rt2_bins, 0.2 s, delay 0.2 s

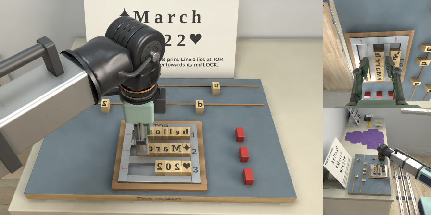R 495 494 88, 0 0 -100, -1 100 0, 39. Camera 551 103 584, -3 70 -72, 100 4 -1

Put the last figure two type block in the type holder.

0 105 158 128 128 128 128 148
